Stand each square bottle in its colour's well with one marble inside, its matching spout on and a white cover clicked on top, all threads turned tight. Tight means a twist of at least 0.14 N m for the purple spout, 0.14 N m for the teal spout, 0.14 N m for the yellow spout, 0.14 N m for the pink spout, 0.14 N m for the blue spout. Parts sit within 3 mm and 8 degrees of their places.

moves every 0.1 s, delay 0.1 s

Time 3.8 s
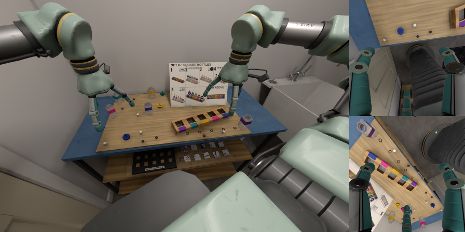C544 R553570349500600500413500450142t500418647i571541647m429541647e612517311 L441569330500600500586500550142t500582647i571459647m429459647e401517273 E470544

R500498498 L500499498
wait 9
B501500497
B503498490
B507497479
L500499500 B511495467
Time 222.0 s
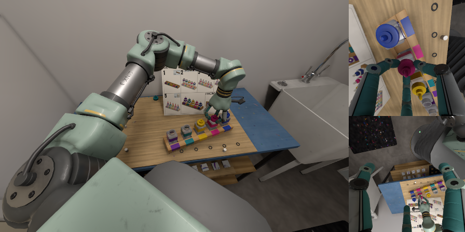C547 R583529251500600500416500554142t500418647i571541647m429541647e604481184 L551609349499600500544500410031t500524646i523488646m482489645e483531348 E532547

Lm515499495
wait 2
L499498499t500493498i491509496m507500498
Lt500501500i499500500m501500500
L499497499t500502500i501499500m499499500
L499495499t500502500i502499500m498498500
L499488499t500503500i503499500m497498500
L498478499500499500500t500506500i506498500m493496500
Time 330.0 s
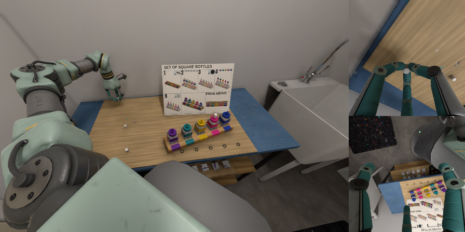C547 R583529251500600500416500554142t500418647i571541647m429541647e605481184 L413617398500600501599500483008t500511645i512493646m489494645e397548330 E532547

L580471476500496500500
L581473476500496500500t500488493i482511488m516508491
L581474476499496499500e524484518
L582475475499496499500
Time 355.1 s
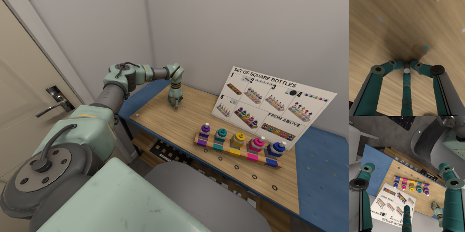C547 R583529251500600500416500554142t500418647i571541647m429541647e604481184 L503632399500600500577500564019t500517647i515491647m485491647e451557353 E532547

Lt500494497i492505496m508505496
Lt500498500i498501500m502501500
Lt500494497i492504496m507504496
Lt500489495i485508492m514508492
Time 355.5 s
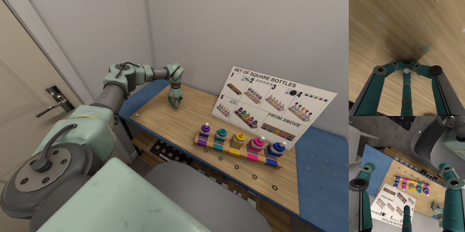C547 R583529251500600500416500554142t500418647i571541647m429541647e604481184 L503632399500600500577500564011t500514646i512493647m488493647e451557354 E532547

Lt500484491i480512486m520512486
Lt500486493i482511488m518510489
Lt500487493i484510489m516509490
L500497499t500488494i484510490
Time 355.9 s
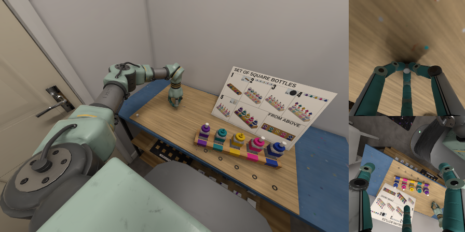C547 R583529251500600500416500554142t500418647i571541647m429541647e604481184 L503632399500600500577500564008t500512646i511494646m490494646e451557354 E532547

L500490499
L501480498i485510490m515508491
L503470494
L508462488
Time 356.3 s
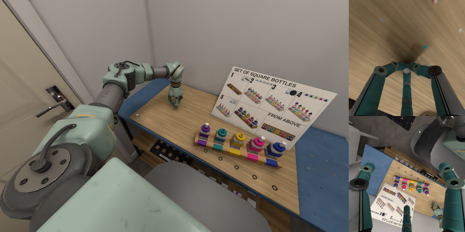C547 R583529251500600500416500554142t500418647i571541647m429541647e604481184 L503628398500600500577500564008t500513646i511494646m490494646e450555353 E532547

L517456475
L527452463
L535452451
L540454444
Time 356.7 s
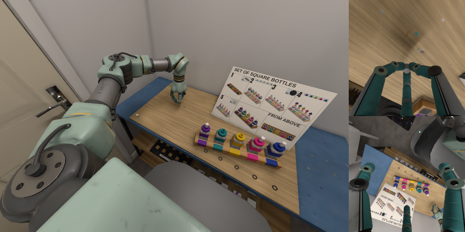C547 R583529251500600500416500554142t500418647i571541647m429541647e604481184 L508617392500600501577500564008t500513646i511494646m490494646e449549353 E532547

L544459439
L546462437
L546466436
L547468436
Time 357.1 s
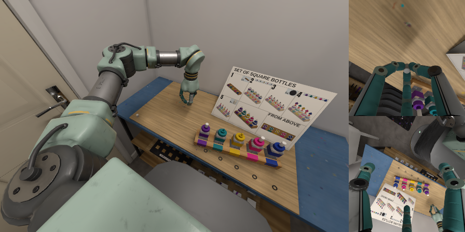C547 R583529251500600500416500554142t500418647i571541647m429541647e604481184 L522604374500600501577499564008t500513646i511494646m490494646e453541353 E532547

L547471435
L547473434
L548476433
L548480433
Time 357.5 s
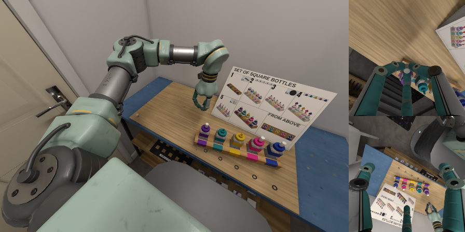C547 R583529251500600500416500554142t500418647i571541647m429541647e604481184 L539595351500600501577500564008t500513646i511494646m490494646e468535352 E532547

L548488435
L544499438499501500500
L535512451
L523520466
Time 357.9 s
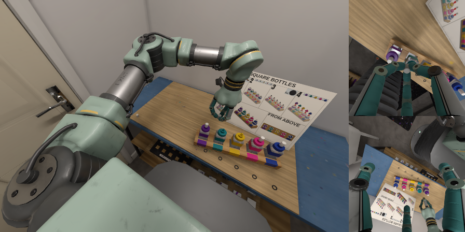C547 R583529251500600500416500554142t500418647i571541647m429541647e603481184 L552592334500600500577500563008t500513646i511494646m490494646e481533349 E532547

L512518482
Li486510491m514507492
L500504497
hold
